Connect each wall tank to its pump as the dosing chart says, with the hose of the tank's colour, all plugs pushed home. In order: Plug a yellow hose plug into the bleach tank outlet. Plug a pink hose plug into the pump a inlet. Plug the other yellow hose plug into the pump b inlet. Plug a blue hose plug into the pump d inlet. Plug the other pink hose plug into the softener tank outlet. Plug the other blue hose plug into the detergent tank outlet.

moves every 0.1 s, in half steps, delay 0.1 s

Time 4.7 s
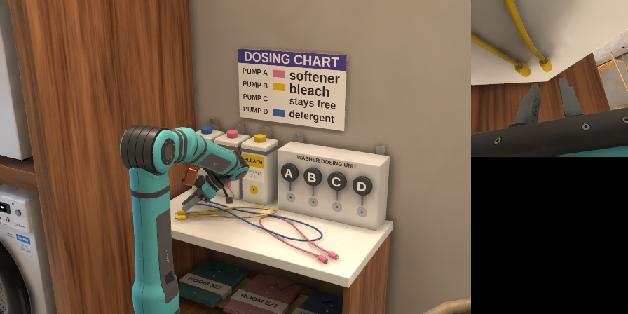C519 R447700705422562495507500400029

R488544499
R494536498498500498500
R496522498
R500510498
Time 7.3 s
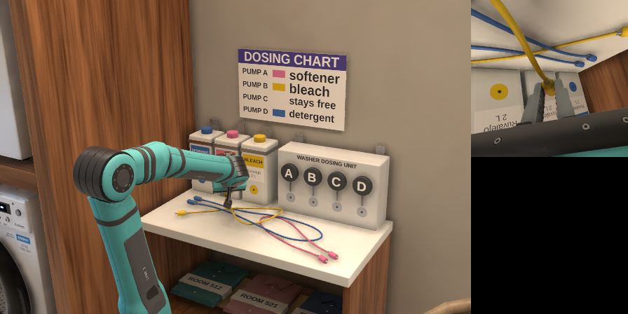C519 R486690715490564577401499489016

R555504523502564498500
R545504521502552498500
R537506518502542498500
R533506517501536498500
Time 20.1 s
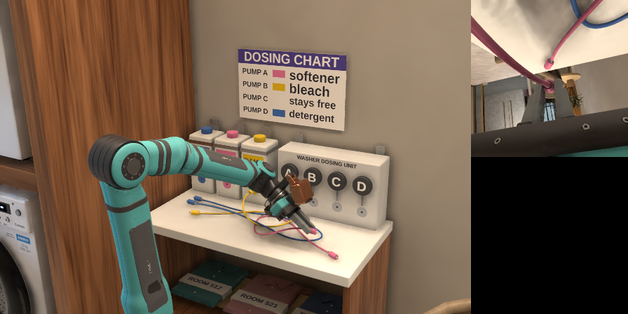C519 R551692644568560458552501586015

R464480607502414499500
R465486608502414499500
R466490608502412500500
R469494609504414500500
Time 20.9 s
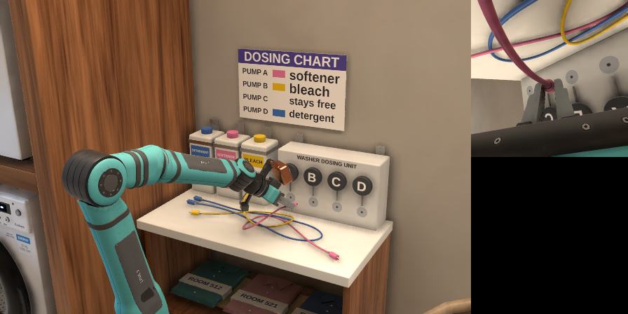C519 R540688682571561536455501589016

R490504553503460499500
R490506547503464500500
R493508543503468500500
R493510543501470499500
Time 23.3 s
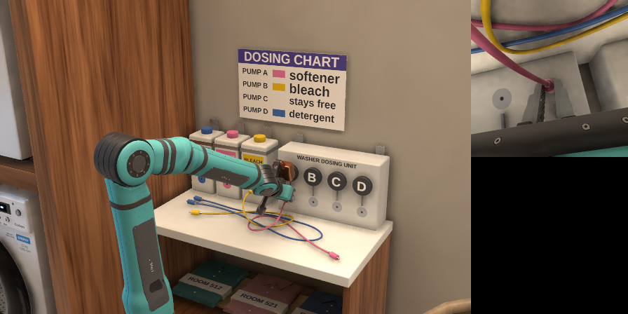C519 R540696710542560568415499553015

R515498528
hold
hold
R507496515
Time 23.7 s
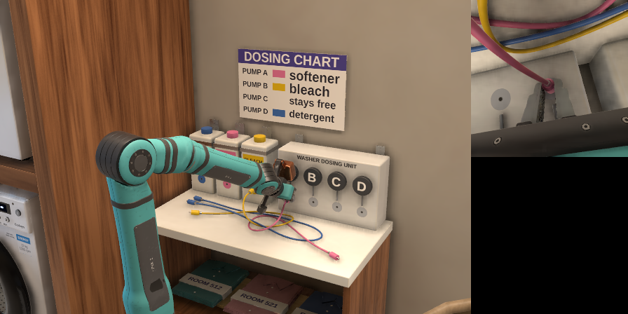C519 R541696711541561568415499552016

R501496506
R498496501
R496496498
R496496498
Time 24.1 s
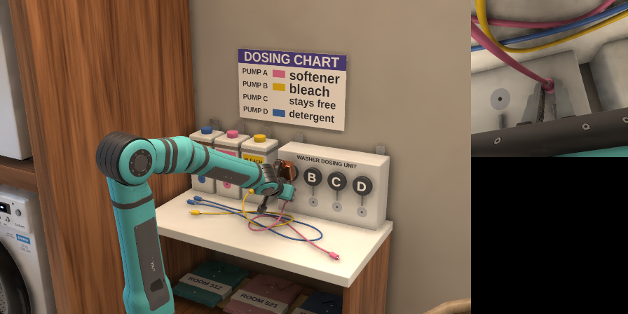C519 R541696711541560568415499552016

hold
hold
R500498504500500500500
R505498511498502501500
R512498519
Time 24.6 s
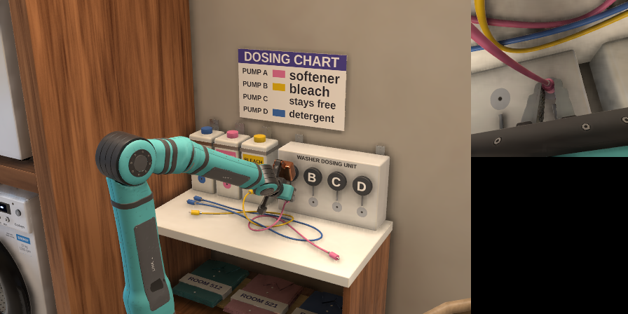C519 R541696711542560568415499553016

R516498525
hold
hold
R514500522
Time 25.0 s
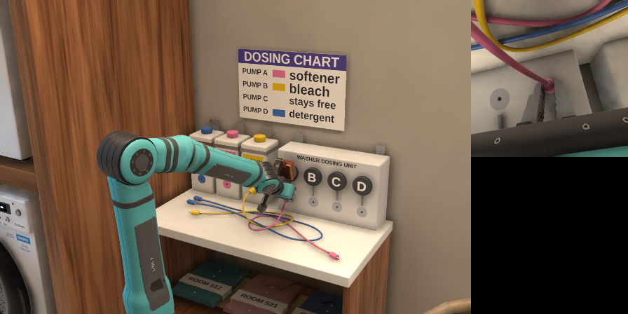C519 R541696711541562567415499553016

R513500520
R507500512
R500500504
R498500501
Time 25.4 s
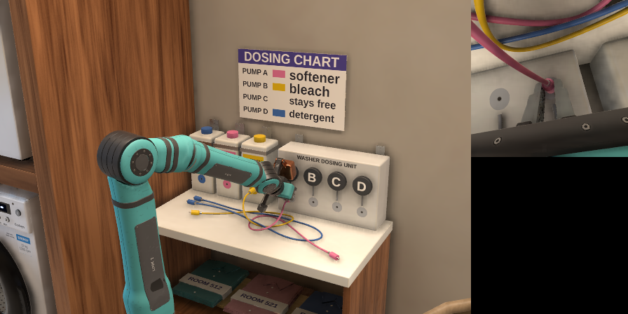C519 R541696711541562567415499553016

R497500499
R499498498
hold
R499498498
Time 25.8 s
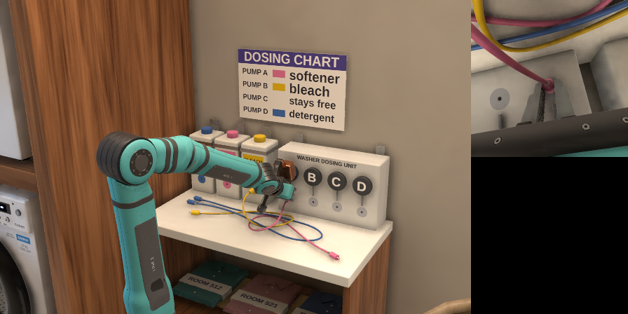C519 R541696711542561567415499553016

hold
hold
R499498498500500500516
hold
hold
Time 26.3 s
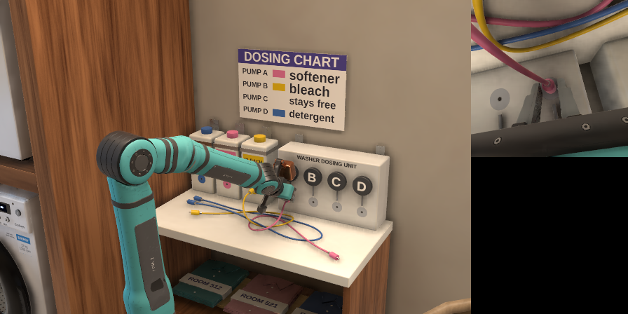C519 R541696711542561567415499553032

hold
R497498499
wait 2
R499498498
hold
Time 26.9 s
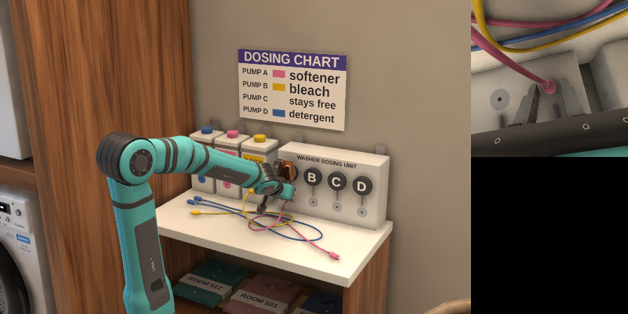C519 R541696711542561567415499553032

hold
R490482485502494499500
R478468469500486500500
R456448452500470500500
R437440447500454500500
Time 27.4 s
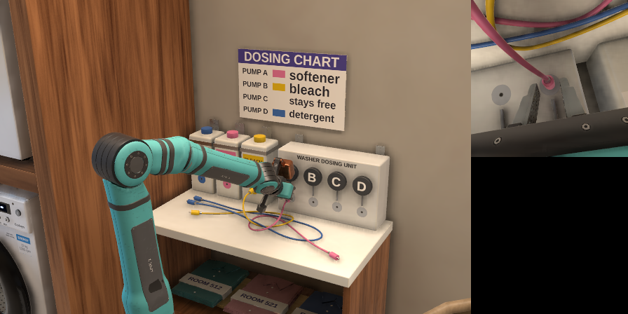C519 R539693708538561570413499549032

R412440453500436500500
R394446467500424500500
R383456482500416500500
R379468494500412500500
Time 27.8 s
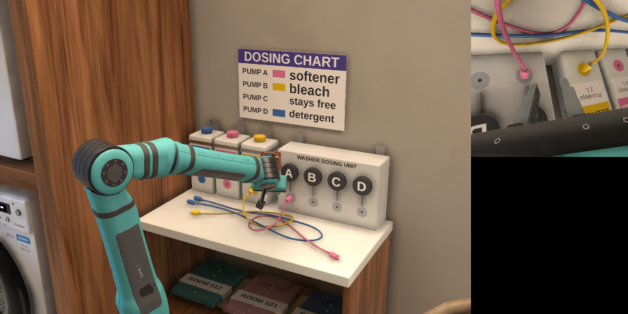C519 R523684701510561579401500512032

R376480505500410500500
R375488512500408500500
R375496520500408502500
R377506523499408502500
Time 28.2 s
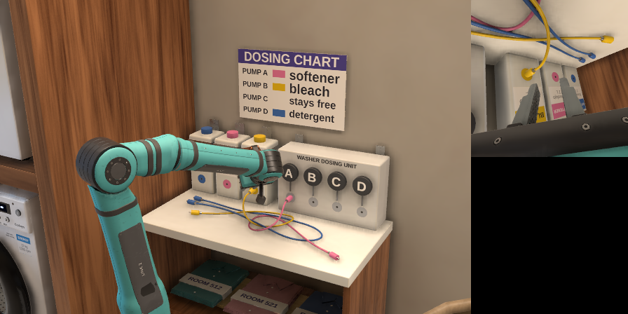C519 R505680701473561575406501466032

R378514528499410502500
R380524532499412502500
R392532532499420501500
R409540527498432501500
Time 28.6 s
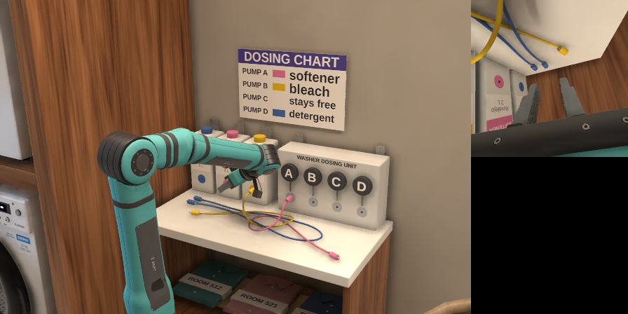C519 R481683707436562546443501418032

R436542518498452501500
R460540513498470501500
R481528506499484503500
R492514501
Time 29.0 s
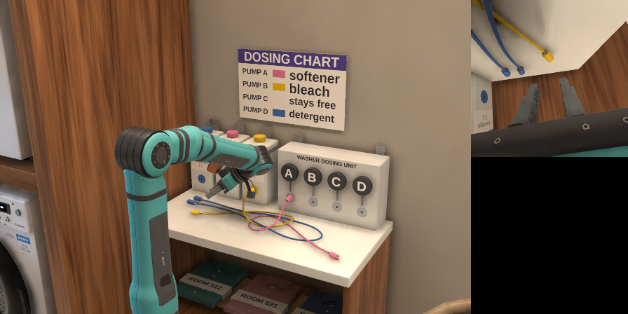C519 R470690711426562526468500405032

R497504499500498500500
hold
hold
R485508505501498502500
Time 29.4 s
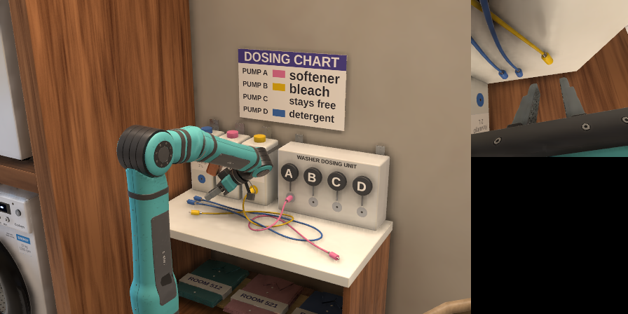C519 R470691711425562524469500405032

R469518508501496504500
R448536515502494506500
R438546517502494506500
R442552515
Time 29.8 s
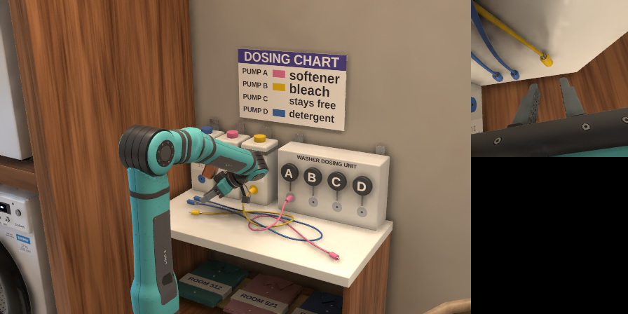C519 R464696713423560523472500404032

R457550510501498504500
R476544505
R492538500
R498528499
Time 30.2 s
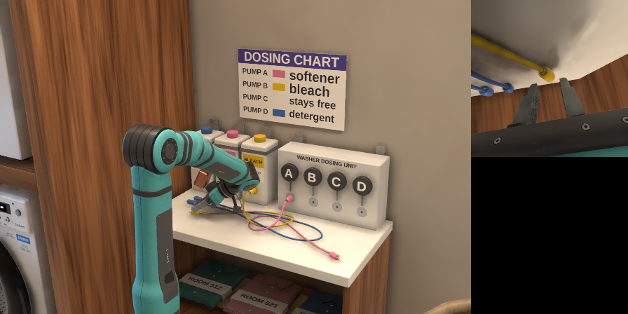C519 R457704715421558522473500404032

R499520496
R499510498
R499504498501500498468
hold
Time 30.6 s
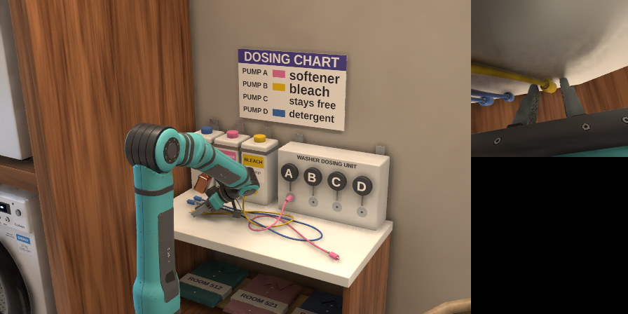C519 R456708715421558522473500404032

R499498498
hold
hold
hold
R505476496500502500500
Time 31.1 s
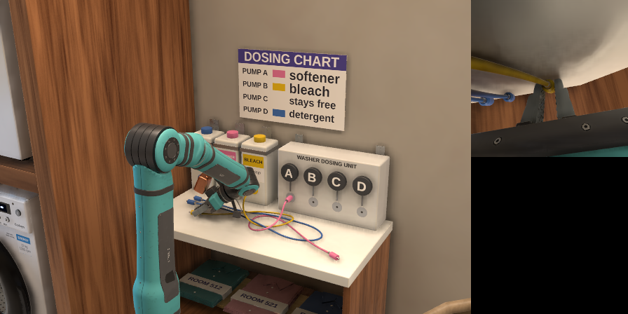C519 R456709715422558522473501404016

R515456496500508500500
R538436487500522500500
R565428479500536500500
R593432469500552500500
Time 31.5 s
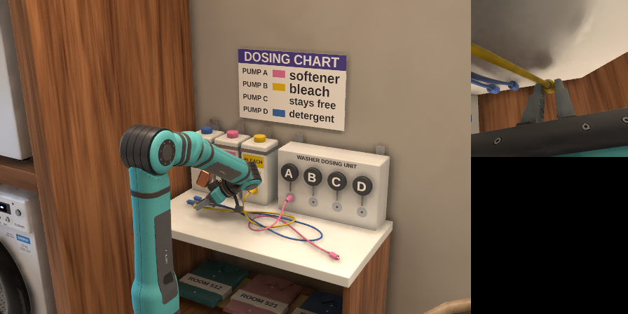C519 R461701714424558528466500406016

R611440464502562499500
R622452461502568499500
R625462461500570500500
R628470462499570498500
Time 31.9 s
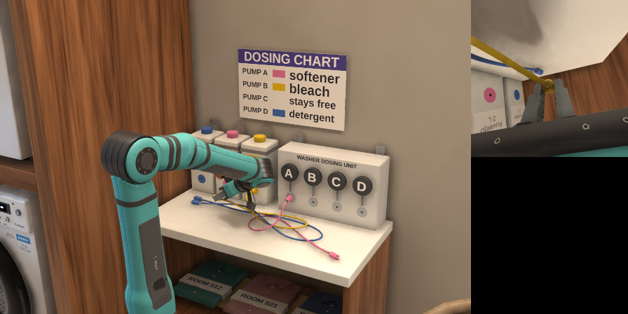C519 R477692708436558551438501421016

R628476465499572499500
R629482463500572497500
R629488465500574500500
R629492467501574498500
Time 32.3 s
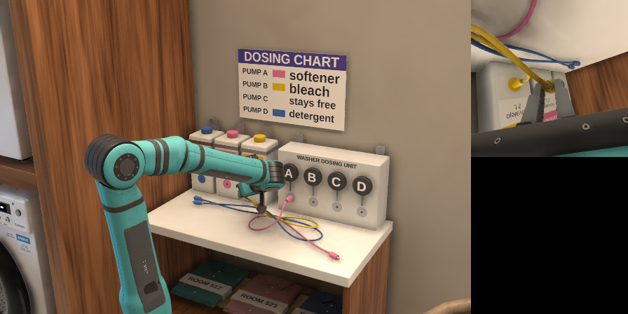C519 R503687701467558574409500459016

R630496468498574499500
R629500471499572498500
R629506472498572498500
R631514474500572498500
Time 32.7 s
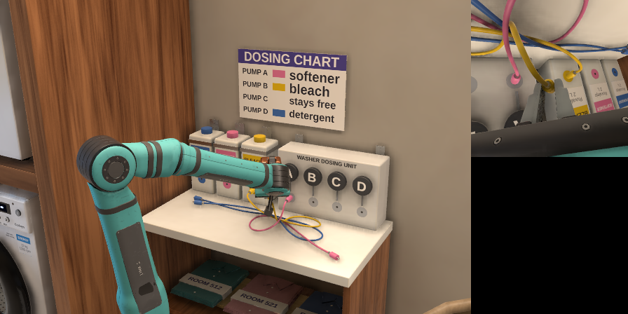C519 R523687697497558581400499497016

R627520478500570498500
R615528485500562498500
R599532489499552498500
R572536497499538498500
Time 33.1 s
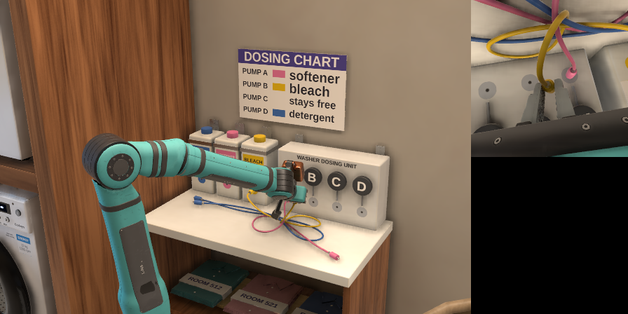C519 R545690693530558576407499537016

R546534502499524498500
R521524504
hold
hold
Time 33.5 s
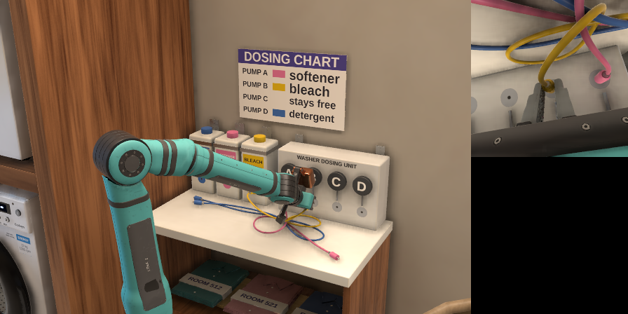C519 R556696693543558569415500553016

hold
R506500510500502500500
R512500519
R513500525
R511498521
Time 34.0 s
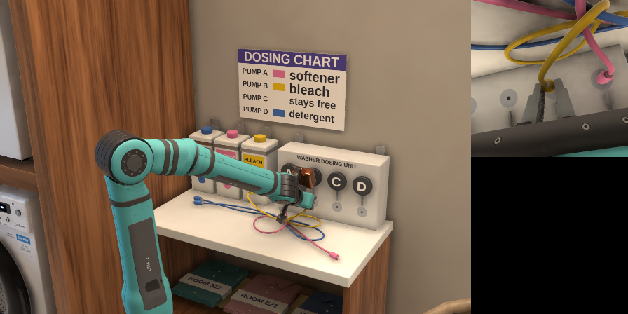C519 R557696694544559568416500554016

R509496518
R509496513
R508496512
R508498512
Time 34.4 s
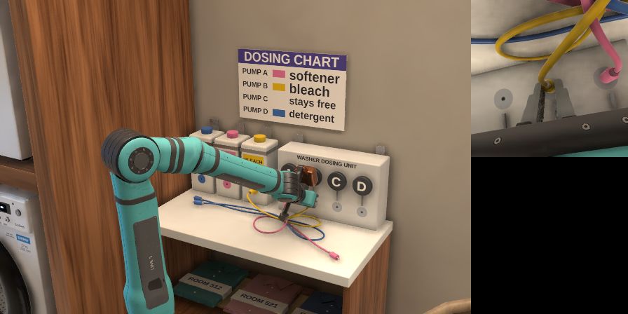C519 R559696698544559568416500554016

R508498516
R512498519
R515498524
R518498529
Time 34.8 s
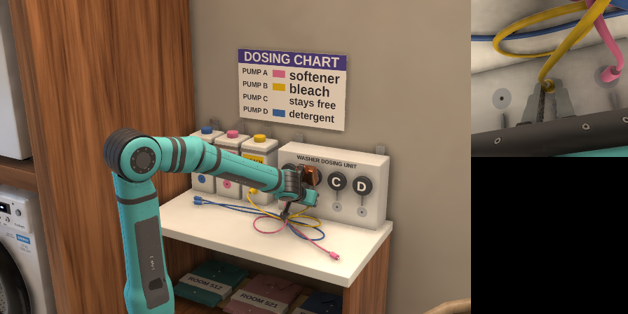C519 R559696699544559568416500554016

R518500529
R513500520
R508500512
R502500503
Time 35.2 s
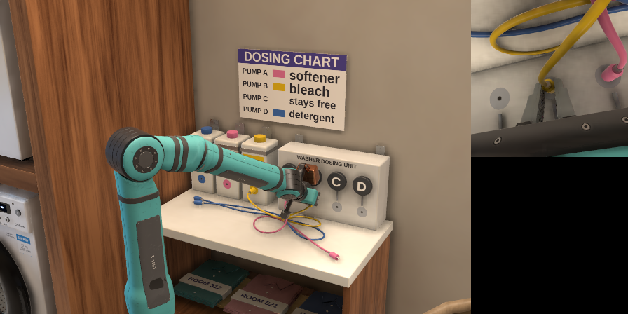C519 R560696700543560567416500554016

R499500498
R498500497
R498500497
hold
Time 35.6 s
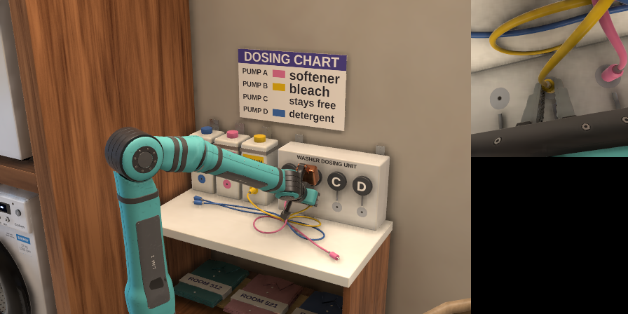C519 R560696700544559568416500554016

hold
R498498497502500499527
hold
hold
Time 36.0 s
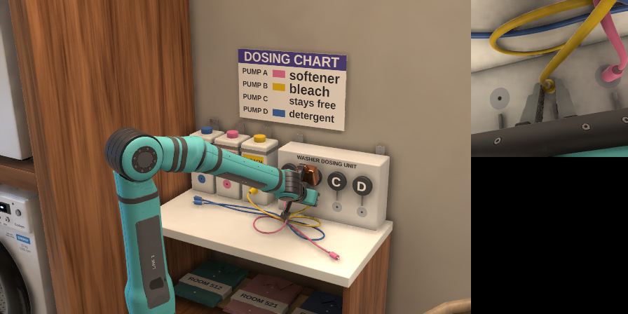C519 R560696700544558568416500554018

R497498499
hold
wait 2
R490484485
R476468470500498500500
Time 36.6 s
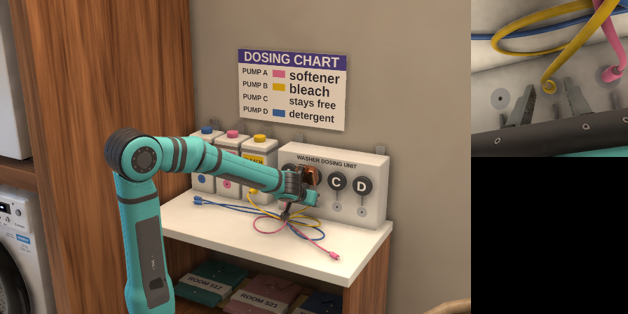C519 R560696700544558569416500554043

R449446461500494500500
R422436464498486501500
R392436482498478501500
R370444505498470501500
